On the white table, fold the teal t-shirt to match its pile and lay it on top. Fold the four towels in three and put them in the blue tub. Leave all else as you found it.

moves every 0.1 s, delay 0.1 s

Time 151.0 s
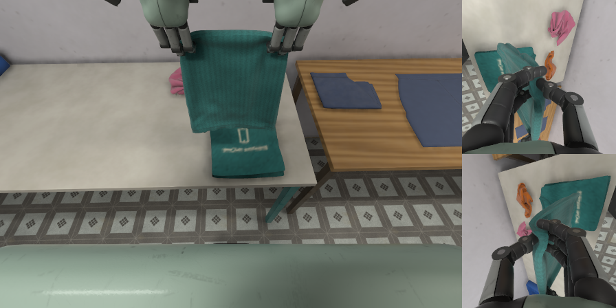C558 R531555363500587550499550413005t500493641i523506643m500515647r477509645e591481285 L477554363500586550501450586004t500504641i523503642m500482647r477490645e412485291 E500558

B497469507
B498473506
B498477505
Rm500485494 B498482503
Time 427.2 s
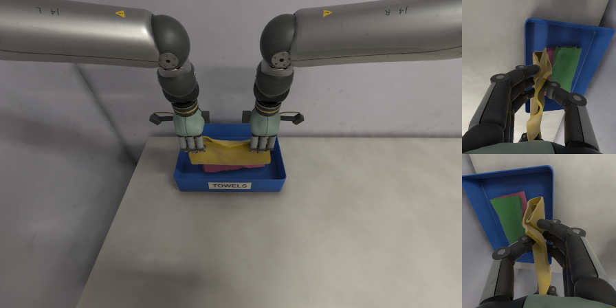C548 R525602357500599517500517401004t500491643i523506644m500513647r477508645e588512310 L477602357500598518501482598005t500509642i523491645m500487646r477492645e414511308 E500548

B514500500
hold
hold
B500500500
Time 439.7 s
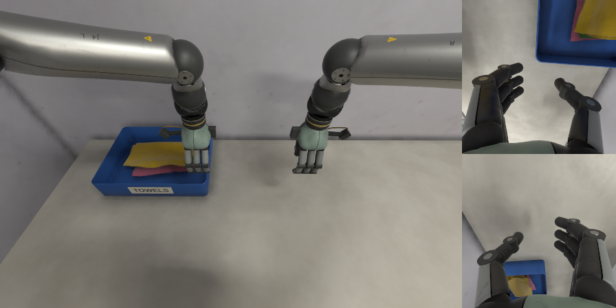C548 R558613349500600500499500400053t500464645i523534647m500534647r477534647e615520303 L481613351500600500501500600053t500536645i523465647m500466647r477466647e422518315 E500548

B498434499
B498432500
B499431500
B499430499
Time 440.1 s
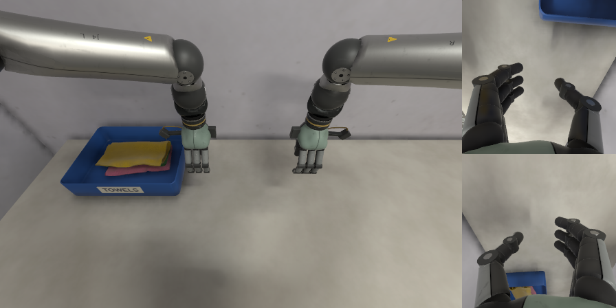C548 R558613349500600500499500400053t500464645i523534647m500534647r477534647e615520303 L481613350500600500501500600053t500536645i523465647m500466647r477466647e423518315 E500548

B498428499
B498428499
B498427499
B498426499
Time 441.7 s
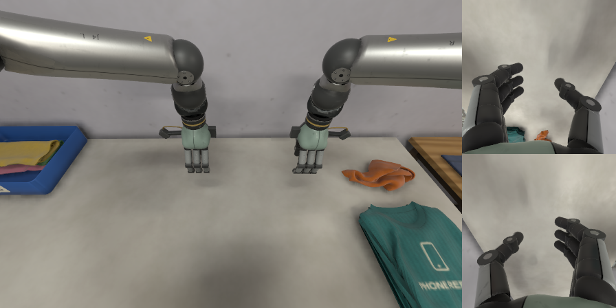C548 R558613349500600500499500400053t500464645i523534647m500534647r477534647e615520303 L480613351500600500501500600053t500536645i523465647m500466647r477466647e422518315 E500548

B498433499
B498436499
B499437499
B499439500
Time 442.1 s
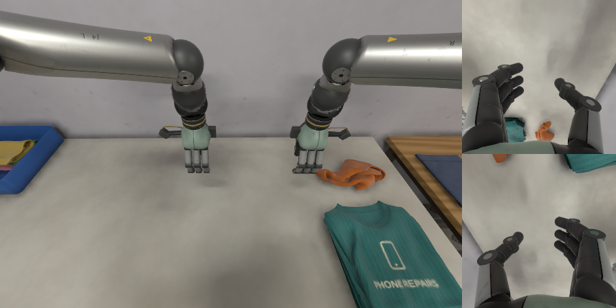C548 R558613349500600500499500400053t500464645i523534647m500534647r477534647e615520303 L481613351500600500501500600053t500536645i523465647m500466647r477466647e422518315 E500548

B499442500
B499444499
B499445499
B498448500
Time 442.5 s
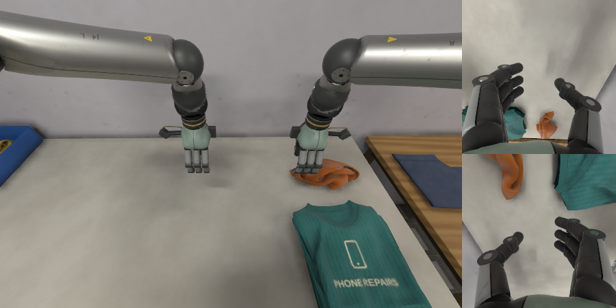C548 R558613349500600500499500400053t500464645i523534647m500534647r477534647e614520303 L481613351500600500501500600053t500536645i523465647m500466647r477466647e422518315 E500548

B498451500
B499454499
B499457499
B499460500
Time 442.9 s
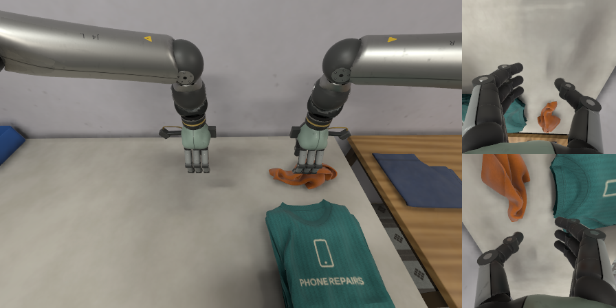C548 R558613350500600500499500400053t500464645i523534647m500534647r477534647e613520303 L480613351500600500501500600053t500536645i523465647m500466647r477466647e421518315 E500548

B499462500
B500465500
B500468500
B499473500
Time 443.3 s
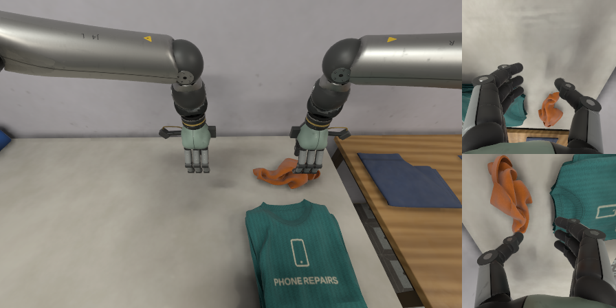C548 R558613350500600500499500400053t500464645i523534647m500534647r477534647e613520303 L480613351500600500501500600053t500536645i523465647m500466647r477466647e420518315 E500548

B499476499
B499479500
B500482500
B500485500
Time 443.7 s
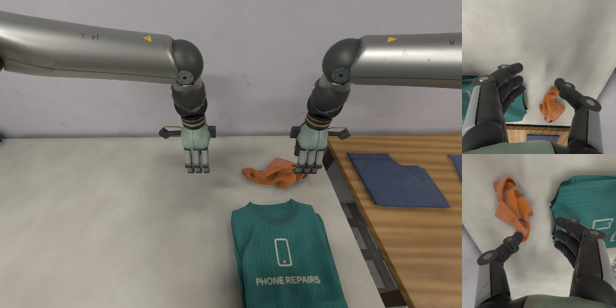C548 R558613349500600500499500400053t500464645i523534647m500534647r477534647e612520303 L480613351500600500501500600053t500536645i523465647m500466647r477466647e419518315 E500548

B500489500
B500493500
B500496500
hold
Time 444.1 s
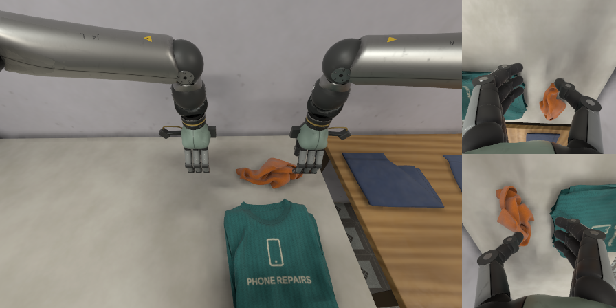C548 R558613349500600500499500400053t500464645i523534647m500534647r477534647e611520303 L480613350500600500501500600053t500536645i523465647m500466647r477466647e418518315 E500548

hold
hold
hold
hold
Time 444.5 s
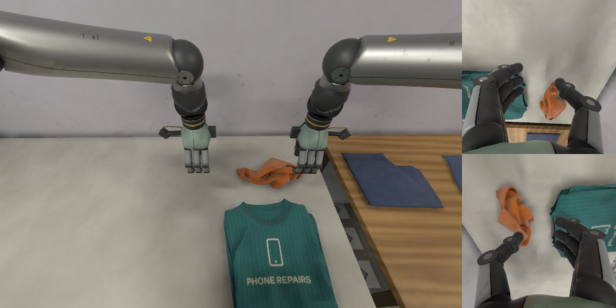C548 R558613349500600500499500400053t500464645i523534647m500534647r477534647e611520303 L481613351500600500501500600053t500536645i523465647m500466647r477466647e419518315 E500548

R500500503500497500500t500501500i500499500m500499500r500499500 L505500503t500499500i500501500m500501500r500501500
R499500508500493500500t500502500i500498500m500498500r500498500 L510502508i500502500m500502500
R499501511500492500500t500504499 L514503512t500496500r500502500
R499502512500492500500t500502500 L516504513t500499500r500501500
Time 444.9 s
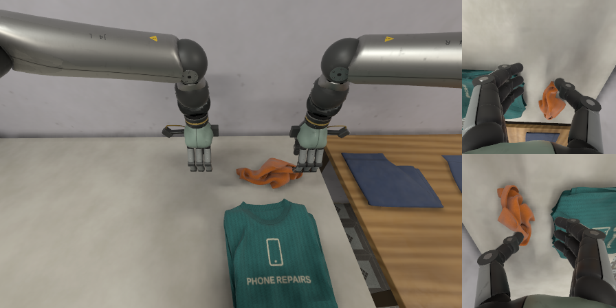C548 R558613352500600500505500400051t500465645i523533647m500533647r477533647e609520304 L484614353500600500501500600052t500536645i523466647m500466647r477466647e424519317 E500548

R499503514500492500500t500503499i500498499m500498499r500498499 L518505514t500497500i500502500m500502500r500502500
R499504515501492500500t500501500i500498500m500498500r500498500 L520505516t500499500
R499505515501492500500r500499500 L521507517501499500500
R499506516501492500500t500501500m500499500r500499500 L521509517t500499500r500501500
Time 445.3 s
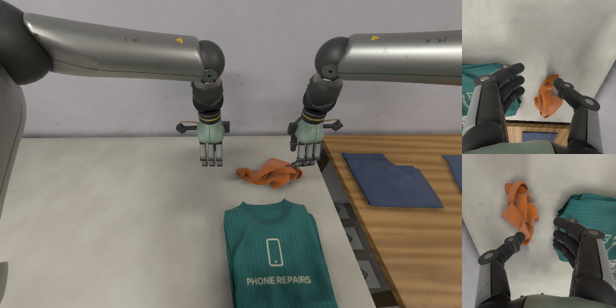C548 R558615359500600500518500402047t500467645i523531646m500532646r477531646e605521307 L492616360500600500501500600048t500533645i523468647m500468647r477468647e435522320 E500548

R499508516500492500500t500503500i500499500m500499500r500499500 L521511517r500501500
R498510515500492500500t500501500i500499500m500499500 L521513517i500501500m500501500r500502500
R498511515501492500500t500503500i500498500m500498500r500499500 L521515517t500499500
R499512514501492500500t500501500r500499500 L520516516t500498500i500502500m500502500
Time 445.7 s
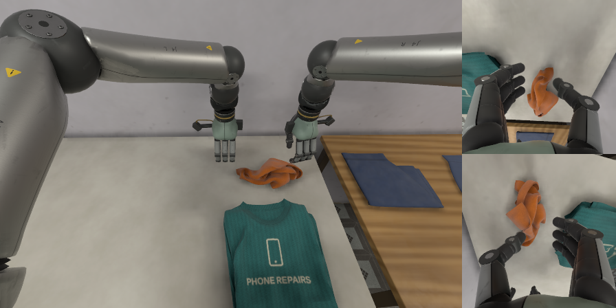C548 R558620366500600500530500405044t500468645i523531647m500531647r477531646e600523311 L502622368500600500500500600047t500533645i523469647m500469647r477469647e449528322 E500548

R499513512501492500500t500503500 L519518514t500496499i500502499
R498513510501492500500t500501500i500499500m500499500r500499500 L517520512t500498500i500502500m500502500r500501500
R498514508500492500500i500499500r500498500 L514522510
R498514507500492500500i500498500m500498500 L511522509500499499500i500501500r500502500
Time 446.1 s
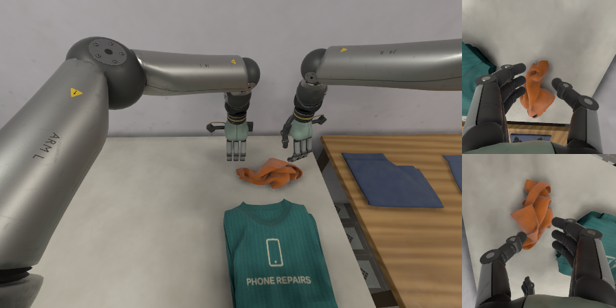C548 R557626372500600500541500409041t500470645i523529647m500529647r477530646e596527314 L510630375499600500500500600043t500531645i523471647m500470647r477470647e462536322 E500548

R498513506501492500500t500502500i500499500m500499500r500499500 L509521507
R498512504501492500500t500501500i500498500m500498500r500499500 L506520505t500499500i500501500m500501500
R498510502500493500500t500503500 L505518502501500500500
R499509501500493500500t500501500i500499500r500498500 L503515501
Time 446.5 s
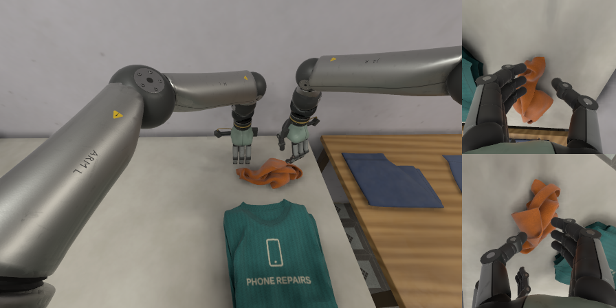C548 R557632374500600500552500415039t500471645i523528647m500528647r477529646e593530316 L514640378500600499500501600042t500530645i523471647m500471647r477471647e469544322 E500548

L501508500
Rt500499500
L498499498
hold
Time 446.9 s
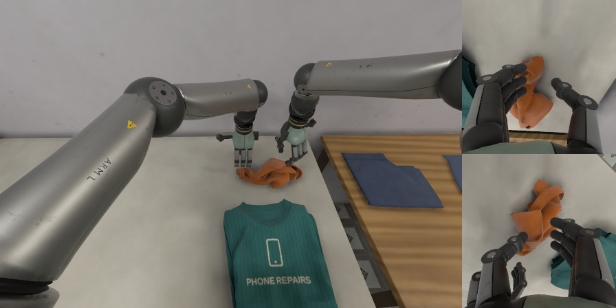C548 R557634375500600500556500417037t500472645i523527647m500527647r477527646e593530316 L515643378500600500500500600041t500530645i523472647m500471647r477472647e470546321 E500548

R499499499
hold
L498499498
R498499499
R498499499
hold
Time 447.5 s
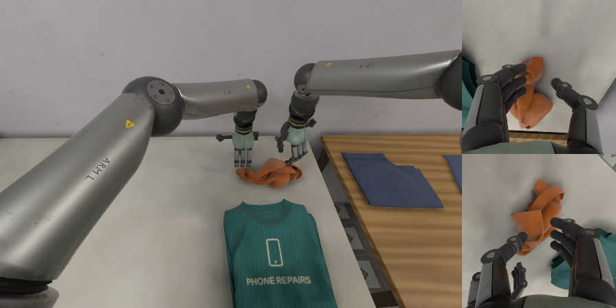C548 R557634375500600500556500417038t500471645i523527647m500527647r477527646e593530317 L515643378500600500500500600041t500530645i523472647m500471647r477472647e470546322 E500548

L498499498
hold
R499502499500499499500 L498496497
R499506499499499499500e494511505 L497490496
R498510499498500499500e493514506 L494485495t500501500i500499500m500499500r500499500
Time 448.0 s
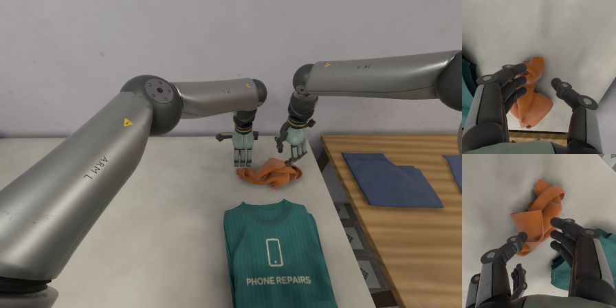C548 R557635375500600499557499418038t500471645i523527647m500527647r477527646e592532317 L514641378500600500500500600041t500530645i523472647m500471647r477472647e468545322 E500548

R498513499 L493483493
R498515499499500498500r500501500 L491481492
R499517498498500498500 L489480491t500501500i500499500r500499500
R498517499498500498500 L486479490t500502500i500498500m500499500r500499500
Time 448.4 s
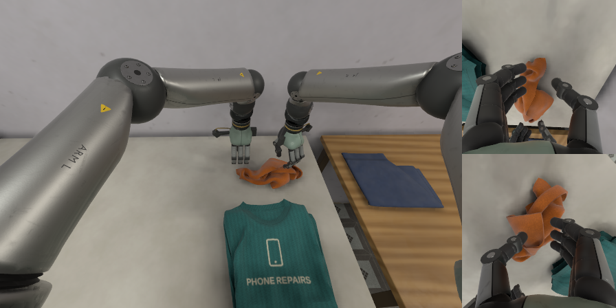C548 R556642375502600496556495418038t500471645i523527647m500527647r477527646e589537320 L511634375500600500500500600042t500531645i523471647m500471647r477471647e461538323 E500548

R499516499 L484480490
R499513499499500499500 L482482489m500498500r500498500
R499512498498500499500e489515505 L482483488e479483498
R499508499e491513504 L481484488t500501500i500499500e480485498
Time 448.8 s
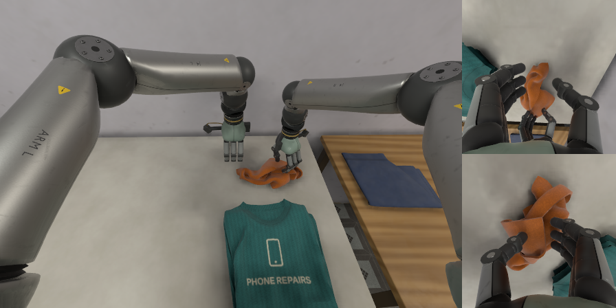C548 R556649375504600493556492418038t500471645i523527647m500527647r477528646e586542321 L504626371500600500500500600045t500532645i523469647m500469647r477469647e451530323 E500548

R499503499500500499500 L480485489r500499500
L481487489t500502500i500498500m500499500r500499500
L483489489
L484491491t500502500m500498500r500498500
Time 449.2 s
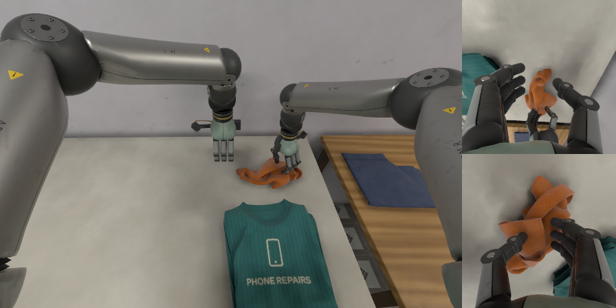C548 R556650375505600493556491418038t500471645i523527647m500527647r477528646e585543322 L497621367500600500500500600047t500533645i523468647m500469647r477468647e441525321 E500548

L486492492
L491494494
L496497497
hold
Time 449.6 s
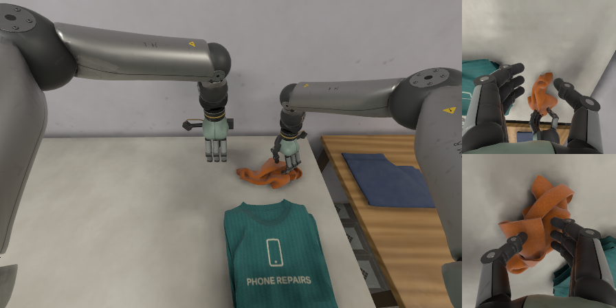C548 R556650375505600493556492418038t500471645i523527647m500527647r477528646e585543322 L493618365500600500500500600049t500534645i523468647m500467647r477467647e436523321 E500548

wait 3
R500499498
hold
R500499498
hold
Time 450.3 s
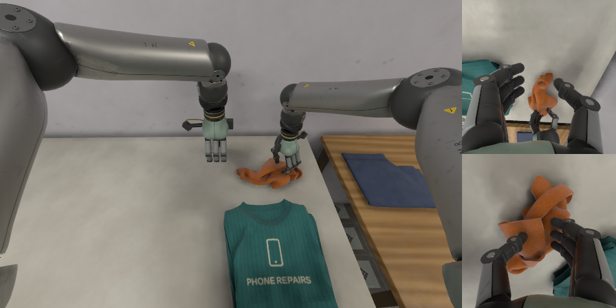C548 R557650375505600493556492418038t500471645i523527647m500527647r477528646e585543322 L493618365500600500500500600049t500534645i523468647m500467647r477467647e436523321 E500548

hold
R499499499501500501500t500502500i500498500m500498500r500499500
R499500500503500502500t500503500
R499500501t500509498i500495499m500496499r500496499
R498499501t500514495i500493498m500493498r500492498
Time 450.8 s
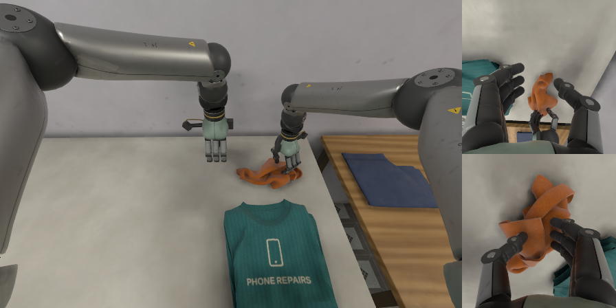C548 R556650375503600496557495418035t500473645i523526647m500526647r477527646e587543321 L493618365500600500500500600049t500534645i523468647m500467647r477467647e436523321 E500548

R497499501499500500500t500515495i500492498m500492498r500491498
R498499501498500499500i500493499m500493499r500493499
R498499501t500508498i500494499m500494499r500495499
R497499501499500499500t500506499i500495499m500495499r500495499
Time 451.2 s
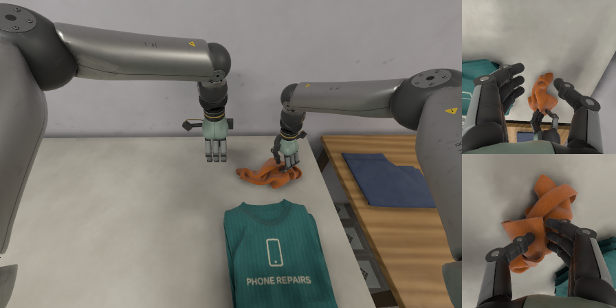C548 R556650376504600494556493418013t500487640i523518645m500518645r477519645e584544322 L493618365500600500500500600049t500534645i523468647m500467647r477467647e436523321 E500548

R498499501498500498500i500496500m500495500r500496500
R498498502497500498500t500504500i500496500m500496500r500496500
R497498502t500503500m500496500r500496500
R498498501t500504500i500496500m500496500r500496500
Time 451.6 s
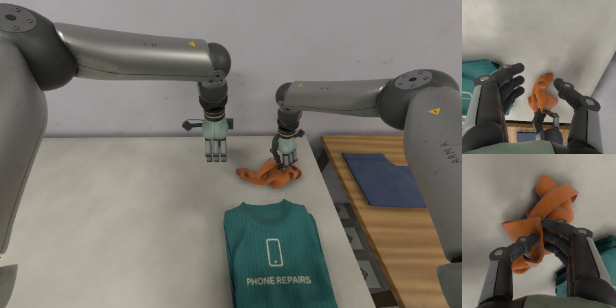C548 R555650378506599491556489418004t500492640i523513645m500513645r477514644e579545323 L493618365500600500500500600049t500534645i523468647m500467647r477467647e436523321 E500548

R499498500t500504500i500496500m500496500r500496500
R499498501t500504499m500496499
R498498501t500505499i500496500m500495499r500496500
R498498501t500505498i500497499m500494498
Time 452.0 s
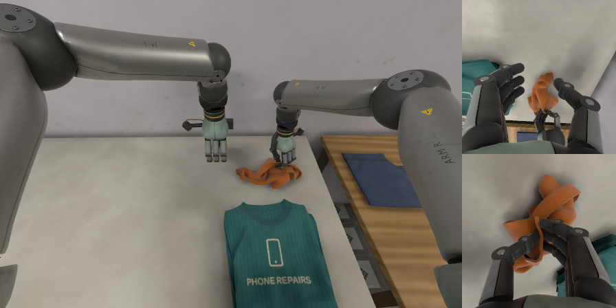C548 R554650379506599491556489418001t500493641i523509645m500512645r477510644e578545324 L493618365500600500500500600049t500534645i523468647m500467647r477467647e436523321 E500548

Rt500505498i500497499
Rt500506498m500493498r500497499
Ri500498500
hold
Rt500506498m500492498
